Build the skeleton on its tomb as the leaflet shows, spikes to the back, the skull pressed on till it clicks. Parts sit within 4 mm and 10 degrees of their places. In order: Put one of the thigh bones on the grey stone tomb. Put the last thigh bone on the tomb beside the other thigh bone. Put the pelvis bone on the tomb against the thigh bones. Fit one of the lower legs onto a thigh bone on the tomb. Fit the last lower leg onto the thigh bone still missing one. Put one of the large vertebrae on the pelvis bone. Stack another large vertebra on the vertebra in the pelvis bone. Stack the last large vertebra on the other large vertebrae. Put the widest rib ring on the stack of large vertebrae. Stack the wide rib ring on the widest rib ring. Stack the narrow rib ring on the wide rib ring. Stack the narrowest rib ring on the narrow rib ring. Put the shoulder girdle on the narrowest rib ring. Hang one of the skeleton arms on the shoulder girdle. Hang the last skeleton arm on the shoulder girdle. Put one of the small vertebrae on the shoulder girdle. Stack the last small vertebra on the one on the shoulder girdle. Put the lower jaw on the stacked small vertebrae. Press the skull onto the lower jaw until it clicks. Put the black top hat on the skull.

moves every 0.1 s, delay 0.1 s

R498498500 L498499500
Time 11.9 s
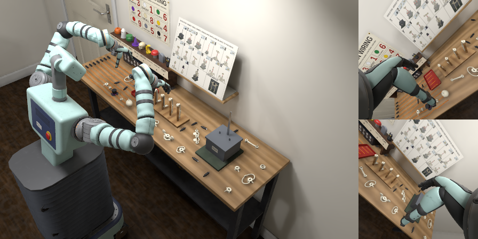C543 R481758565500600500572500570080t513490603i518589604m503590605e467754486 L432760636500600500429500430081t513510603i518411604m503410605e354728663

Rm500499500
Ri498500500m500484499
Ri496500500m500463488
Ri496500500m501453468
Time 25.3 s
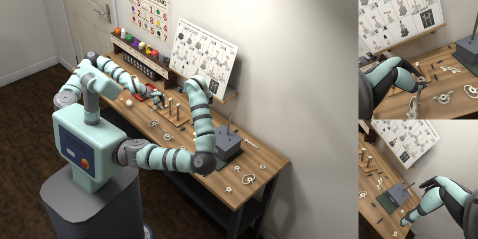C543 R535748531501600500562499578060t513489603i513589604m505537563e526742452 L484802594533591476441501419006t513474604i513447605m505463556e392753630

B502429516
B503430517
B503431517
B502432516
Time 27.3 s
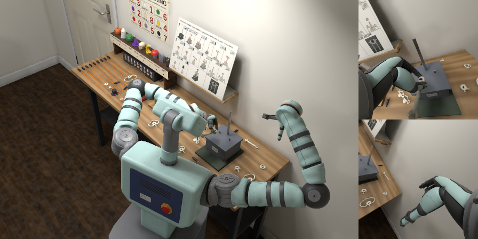C543 R609748499501600500549500587060t513489603i513589604m505537563e616742418 L548802553536591482454500411006t513474604i513447605m505463556e454753572

hold
hold
hold
hold
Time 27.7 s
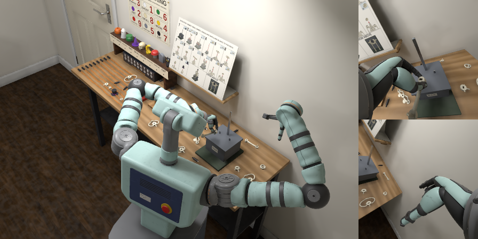C543 R609748499501600500549500587060t513489603i513589604m505537563e616742418 L549802553536591482454500411006t513474604i513447605m505463556e455753572

L499502505501497501500
L501507510501494502500
L503510514502490503500
L503512517503487504500
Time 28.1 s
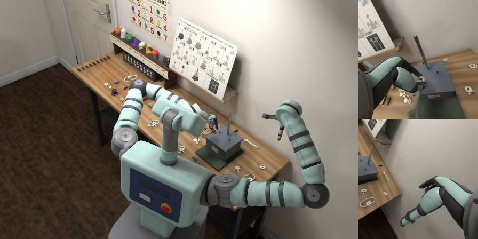C543 R609748499501600500549500587060t513489603i513589604m505537563e616742418 L549805556535592485460500408006t513474604i513447605m505463556e456754572

L504513518503486505500
L504514519502486505500
L504513519502486505500t500496499i501505498
L503512518502487504500t500495499i501506498
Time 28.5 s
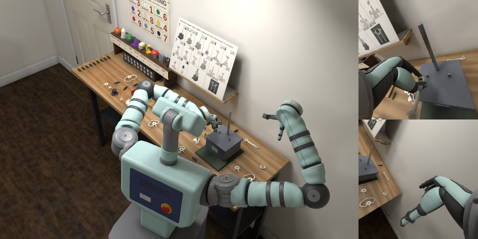C543 R609748499501600500549500587060t513489603i513589604m505537563e616742418 L552811565530595495480501402006t513474604i513448605m505463556e464754571

L502510514502490503500
L501506510501493502500t500494499i501506499m500500499
L500503505
Lt500496499i500503499
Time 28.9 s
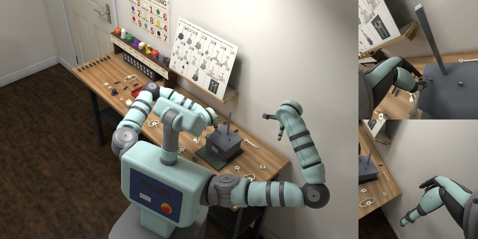C543 R609748499501600500549500587060t513489603i513589604m505537563e616742418 L553816571526597500494502400006t513474604i513448605m505463556e470756569

L498498499501500500500m500500501
Li500504499
L499498499500500500500
hold
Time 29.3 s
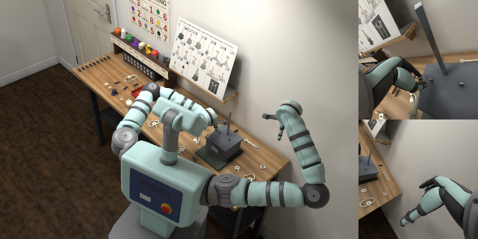C543 R609748499501600500549500587060t513489603i513589604m505537563e616742418 L553816571526597501494503400006t513473604i513448605m506463556e471756569

hold
hold
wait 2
L504499500499500501500
L510500500499500503500
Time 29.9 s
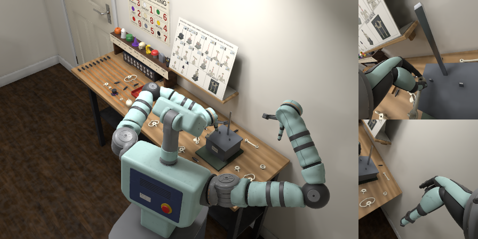C543 R609748499501600500549500587060t513489603i513589604m505537563e616742418 L554816571525597500494502400006t513474604i513448605m506463556e472756569

L510501500499500503500
L507503500
L502503500
L499503499500500500500
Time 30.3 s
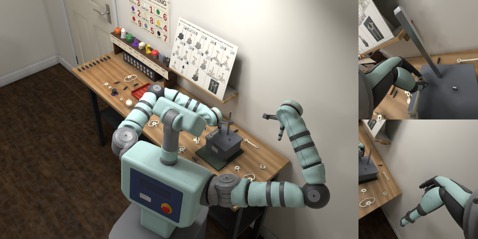C543 R609748499501600500549500587060t513489603i513589604m505537563e616742418 L558817572522598499494501400006t513474604i513448605m506463556e475757567

L498503500
L498503500
L499503499
L499503499
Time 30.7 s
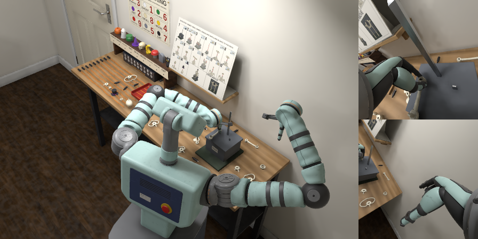C543 R609748499501600500549500587060t513489603i513589604m505537563e616742418 L557819572522598499494501400006t513474604i513448605m506463556e476758567

hold
hold
hold
L498502500
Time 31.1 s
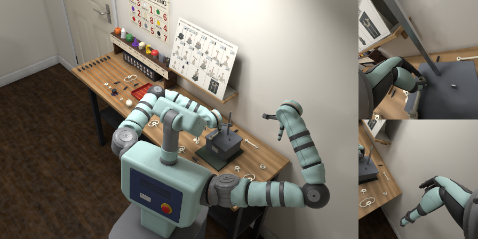C543 R609748499501600500549500587060t513489603i513589604m505537563e616742418 L557820572522598499494501400006t513474604i513448605m506463556e476759567

L498505499
L499503499
hold
hold
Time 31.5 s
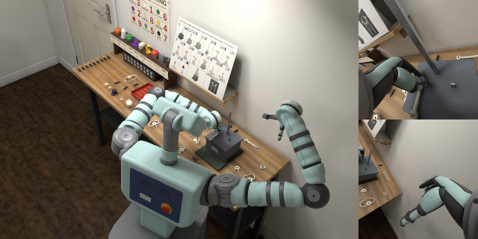C543 R609748499501600500549500587060t513489603i513589604m505537563e616742418 L557822571522598499494501400006t513474604i513448605m506463556e476760567

hold
Lt500498500i500502500
Lt500499500i500501500
Lt500501500i500499500
Lt500502500i500498500
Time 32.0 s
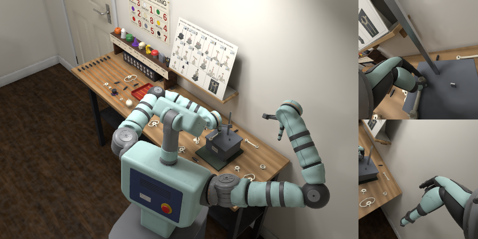C543 R609748499501600500549500587060t513489603i513589604m505537563e616742418 L557822571522598499494501400007t513475605i513447606m506463556e476760567

Lt500503500i500498500
Lt500503500i500497500
Lt500503500i500496500m500500502
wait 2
Lt500501500m500500502
R498502503t500505501i500495501 L497495500
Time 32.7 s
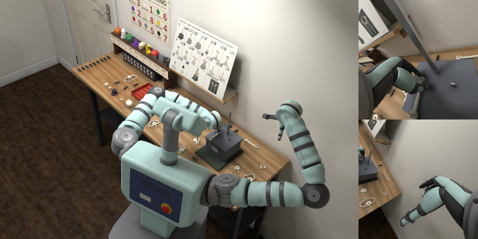C543 R609748499501600500549500587060t513489603i513589604m505537563e616742418 L557822571522598499494501400014t513478605i513442606m506463558e476760567

R497510510500498500500t500511501i500490501 L496488500500501500500m500500502
R496518518500497500500t500512501i500488501 L489484501500503500500m500500502
R496526526501496501500t500513500i500487500 L477484501500505501500
R495532532501495501500t500512500i500487500 L465486503500508502500m500500502
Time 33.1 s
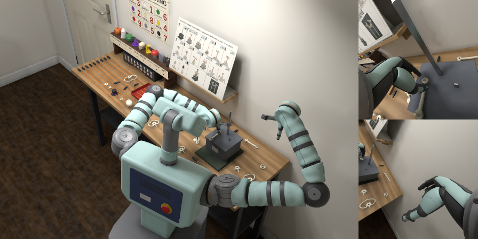C543 R609753504500600500547500588046t513499605i513579605m505537563e617744421 L555818572522598499491501400014t513479605i513442606m506463561e473758568

R495534534501494500500t500512500i500488500 L455487505500511502500
R495535534501493500500t500513500i500489500 L449487506500512503500
R494535534501493501500t500504500i500496500 L448487507500513503500
R495536533501494501500t501516497i501484497m500500498 L448487508500514503500
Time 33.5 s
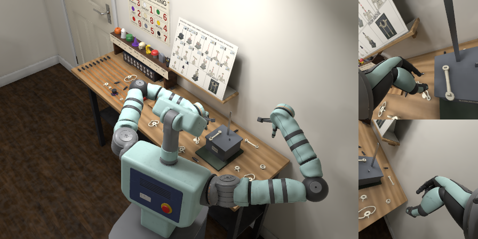C543 R607768519499600501539500592024t513513605i513564605m505537563e622752432 L537813574519598497476501403014t513479605i513442606m506463562e453754572

R496536534501493501500t500499500i500497500m500500499 L448486509501514504500
R496535534501493501500t500501500i500499500m500500501 L449486509501515504500
R495536534501493501500t500513497i501488497m500500499 L449486509501515503500
R495536534501493500500t500500501i499502500m500500501 L449486509501515503500
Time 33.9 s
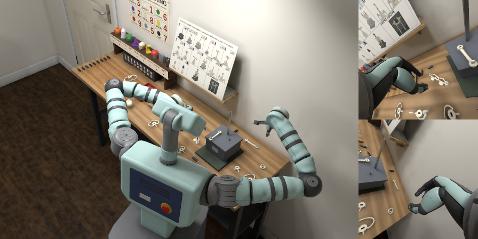C543 R606787536496600501528501596015t513519604i513557605m505537562e623768448 L512807578512599495453501412014t513479605i513442606m506463562e418750566

R496536534501493500500t500498501 L449486510501515503500
R496536534501493501500i499509502 L449486510501515503500
R496536534501493501500 L449486509501515503500
R497536534502493501500 L449485509502515503500
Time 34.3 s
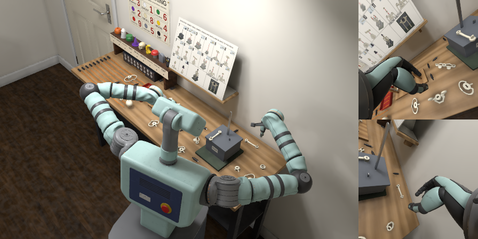C543 R604802550495600500518501598014t513520605i513558605m505537563e621778458 L492802582508600495436501423014t513479605i513442606m506463562e400748555

R497536534502493501500 L449486509502515503500
R497536534501494500500 L449486509502514502500
R497536534501494500500 L449485510502513502500
R497534533501494500500 L450486509501513502500
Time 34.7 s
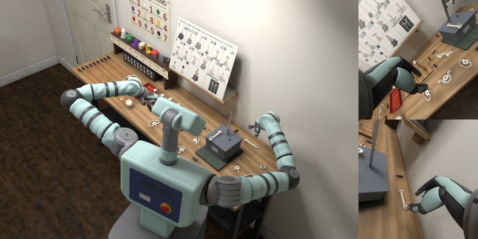C543 R603818566493600500507501600016t513519605i513559605m505537563e614788471 L469796587503600497421501439014t513479605i513442606m506463562e386744537

R497533531501495500500 L453487508501512502500e488503479
R497528526501496500500 L460488507502509501500e492504485
R498520519501497500500 L470491505501507501500
R500511510 L482494502500504501500
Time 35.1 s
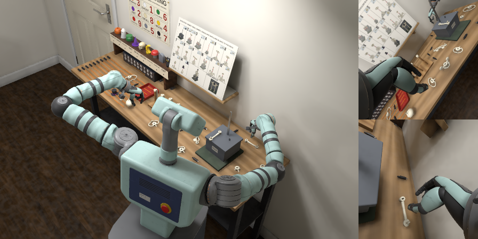C543 R601834581491600499498501600016t513519605i513559605m505537563e603795486 L447790591501600500411501455014t513479605i513442606m506463562e380744525

R501503503 L493496500
hold
hold
hold
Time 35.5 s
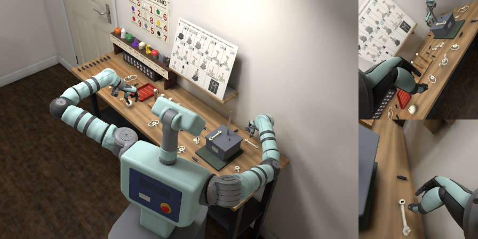C543 R601836583491600500498500600016t513519605i513559605m505537563e602795487 L444790592500600500410500457014t513479605i513442606m506463562e380744524

hold
hold
R501497498 L502498498
hold
R500497498
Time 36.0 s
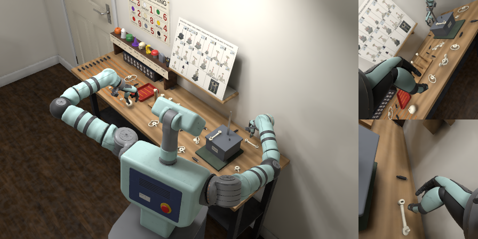C543 R601836583492600500498500600016t513519605i513559605m505537563e602795486 L444790592500600500410500457014t513479605i513442606m506463562e380744525

hold
hold
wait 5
R497505498
R494512498
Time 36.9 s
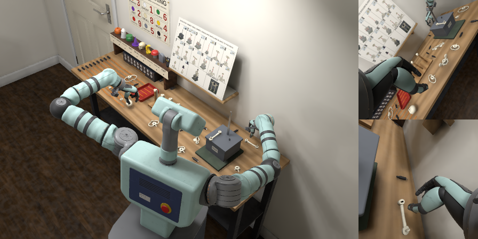C543 R601836583492600500498500600016t513519605i513559605m505537563e602796486 L445790592500600500410500457014t513479605i513442606m506463562e380744525

R493516498
R494517498
R496515498
R498512498
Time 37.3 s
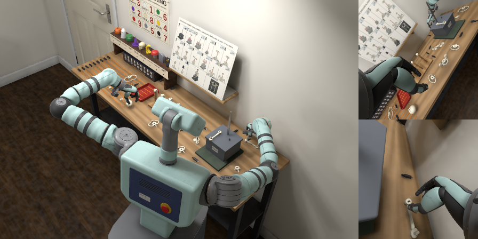C543 R598843583492600500498500600016t513519605i513559605m505537563e600799486 L445790592500600500410500457014t513479605i513442606m506463562e380744525

R499509498
R500506499
R500503499
hold
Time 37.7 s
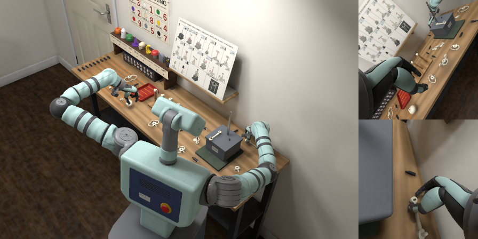C543 R598848583491600500498500600016t513519605i513559605m505537563e599801486 L445790592500600500410500457014t513479605i513442606m506463562e380744525

hold
Rt500505500i500497500
Rt500507500i500495500
Rt500507500i500495500
Rt500506500i500494500
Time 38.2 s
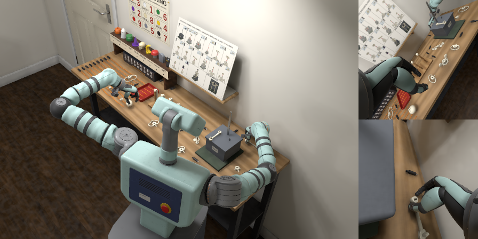C543 R598848583492600500498500600011t513523605i513557606m505537563e599801486 L445790592500600500410500457014t513479605i513442606m506463562e380744525

Rt500506500i500494500
Rt500504500i500496500
Rt500505498i501495498m500500499
Rt500506497i501493497m500500497
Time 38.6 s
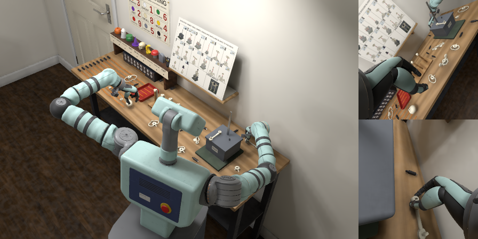C543 R598848583492600500498500600005t513527605i513553606m505537563e599801486 L445790592500600500410500457014t513479605i513442606m506463562e380744525

hold
Rt500509498i501492499m500500497
Ri501492499m500500497
Ri501492498
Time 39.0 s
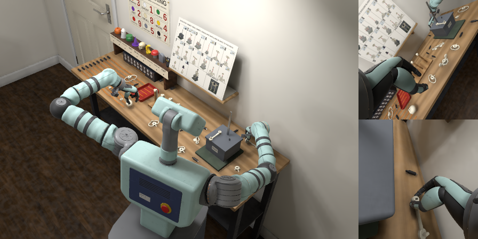C543 R598848583492600500498500600004t512528605i513552606m505537559e599801486 L445790592500600500410500457014t513479605i513442606m506463562e380744525

Rt501509498m500500497
Rt501507498i501494498
Rt500502500i500498500m500500501
Rt500499500i500501500
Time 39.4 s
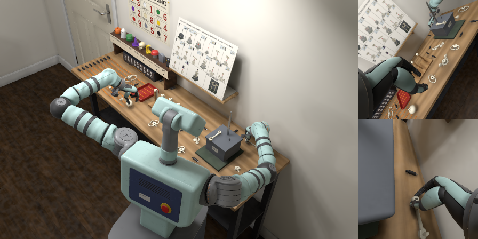C543 R598848583492600500498500600004t513528605i513552606m505537556e599801486 L445790592500600500410500457014t513479605i513442606m506463562e380744525

Rt500499500i500501500
Rt500498500i500502500
Rt500498500i500502500
Rt500495500i500505500m500500501
Rt500493499i500506499m500500502
Ri500504499
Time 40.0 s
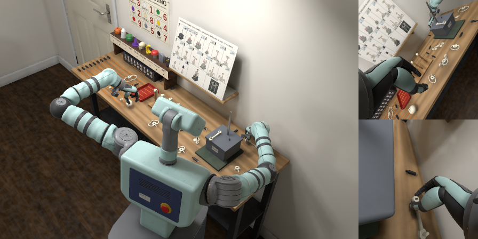C543 R598848583492600500498500600011t512523605i513557606m505537559e599801486 L445790592500600500410500457014t513479605i513442606m506463562e380744525

Rm500500502
Rm500500502
hold
R501498498
R502498498m500500501
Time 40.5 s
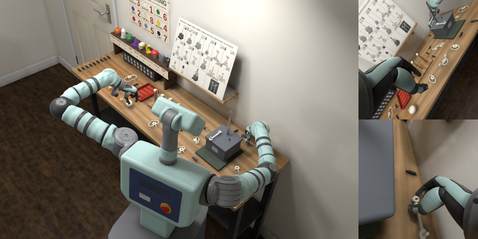C543 R598848583492600500498500600017t512519604i513560605m505537561e599801486 L445790592500600500410500457014t513479605i513442606m506463562e380744525

R502498499
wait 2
Rt501502500i500498500
Rt501504500i500496500
hold
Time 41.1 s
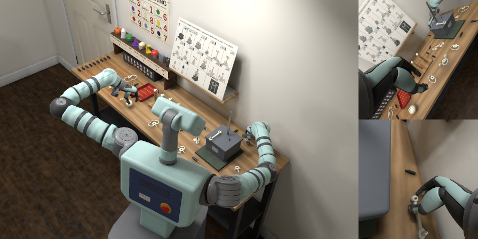C543 R598848583492600500498500600017t512519604i513560605m505537562e599801486 L445790592500600500410500457014t513479605i513442606m506463562e380744525

Rt500504500i500496500
Rt500503500i500496500
Rt500503500i500496500
Rt500503500i500496500
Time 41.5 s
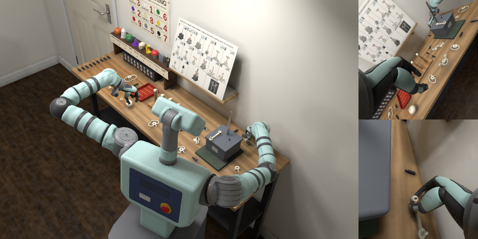C543 R598848583492600500498500600010t513523604i513555605m505537562e599801486 L445790592500600500410500457014t513479605i513442606m506463562e380744525

Rt500503500i500496500
Rt499500500i500499500
R501499498t500503499i501496499m500500499
Rt500505498i501495498m500500497
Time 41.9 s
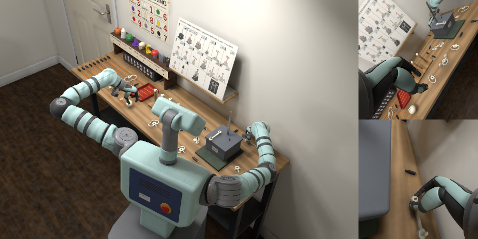C543 R598848583492600500498500600007t513525604i513553606m505537562e599801486 L445790592500600500410500457014t513479605i513442606m506463562e380744525

Rt501507498i501494498
Rm500500497
Rm500500497
hold
R500496499m500500497
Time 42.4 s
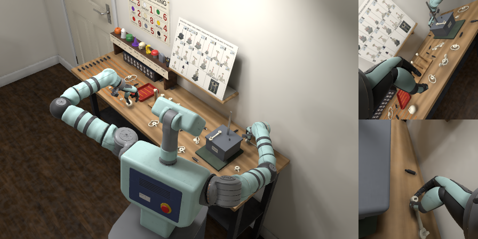C543 R599848582492600500498500600006t513526604i513551605m505537558e599801486 L445790592500600500410500457014t513479605i513442606m506463562e380744525

R500489498500501500500
R500480498500503500500t500504499i500497499
R499473497501507500500
R498470495500510500500m500500501
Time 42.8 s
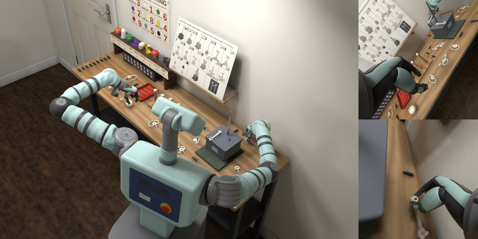C543 R599844582492600500500500600006t513526604i513552605m506537556e600799486 L445790592500600499410500457014t513479605i513442606m506463562e380744525

R495470489500511500500t501503500
R492470484500513500500
R490469480500515500500t501504499i501496499
R488469477500515500500t501506499i501495499
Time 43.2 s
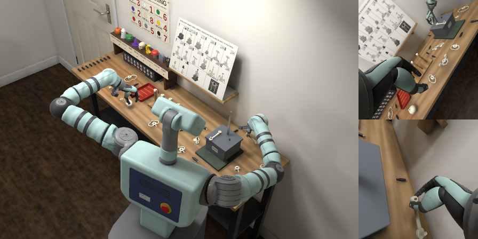C543 R596831579492600502518499598006t513525604i513552605m506537556e606795481 L445790592500600499410500457014t513479605i513442606m506463562e380744525

R487470475500516501500m500500499
R488470475499516501500t500506498i500494498
R487470474499516500500t500506498m500500498
R486470474499516500500i501493498
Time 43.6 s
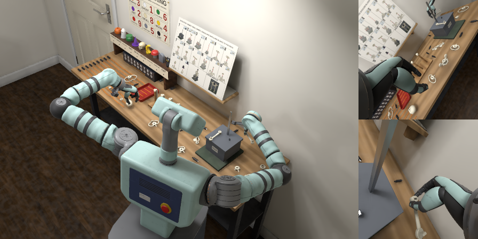C543 R591818568493600505541499591005t513526604i513552605m506537556e611791476 L445790592500600499410500457014t513479605i513442606m506463562e380744525

R486471474499515500500i501494499
R487472475499514500500
R490477480499510500500
R493483486499506500500
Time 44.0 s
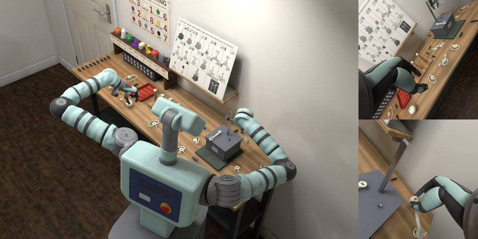C543 R585806557494600507561498579005t513526604i513552605m506537554e614782476 L445790592500600499410500457014t513479605i513442606m506463562e380744525

R496491492499503501500
Rt501505499i501495498
Rt500503499i500496499m500500501
R500498499499500500500m500500502
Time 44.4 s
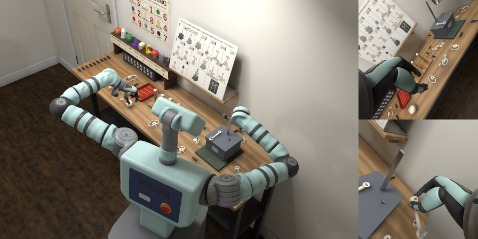C543 R582802554494600506566499575005t513526604i513552605m506537554e614778476 L445790592500600499410500457014t513479605i513442606m506463562e380744525

R500498498
Rt501504499
hold
hold
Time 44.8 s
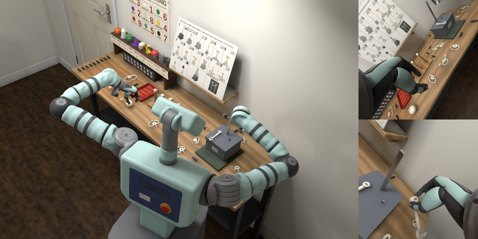C543 R582802554494600506566500575006t513525604i513552605m506537556e614777476 L445790592500600500410500457014t513479605i513442606m506463562e380744525

B500502498
B500509492
B500518483
B500528475
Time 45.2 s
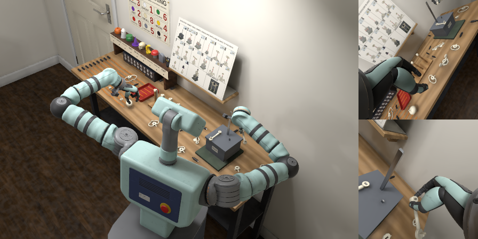C543 R583802553494600506567500574006t513525604i513552605m506537556e613777476 L445789592500600500409500458014t513479605i513442606m506463562e379744527

B501537467
B501545460
B501552454
B502557448
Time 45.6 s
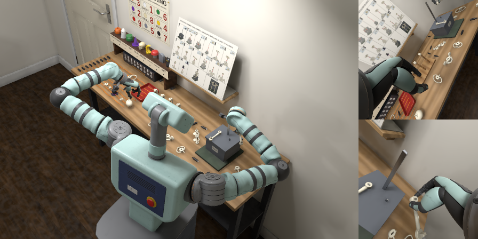C543 R578802551495600506575500566006t513525604i513552605m506537556e597777470 L446790607500600500405500469014t513479605i513442606m506463562e372744553

B502561444
B502565442
B503566441
B503566440
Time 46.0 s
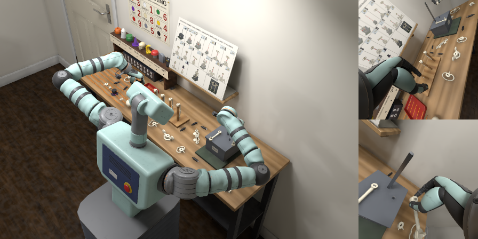C543 R572802550496600507584500554006t513525604i513552605m506537556e580777466 L450789624500600500401500484014t513479605i513442606m506463562e369744579

B503565441
B502562444
B502558448
B502552454
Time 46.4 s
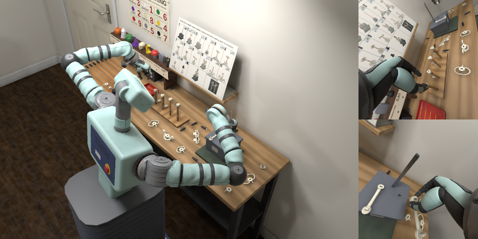C543 R564802550497600507593500538006t513525604i513552605m506537556e558777466 L458790645500600499400500502014t513479605i513442606m506463562e370744614

B501545460
B500538466
B500529474
B500519482
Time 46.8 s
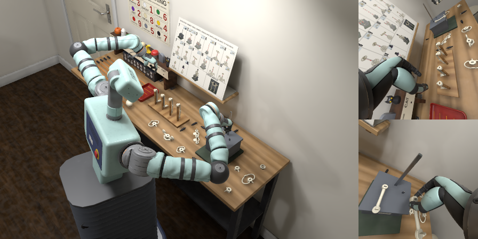C543 R558802550498600508597500524006t513525604i513552605m506537556e539777468 L466790660500600499401500516014t513479605i513442606m506463562e375744642

Rt499504500m500500501 B500509491
hold
hold
hold
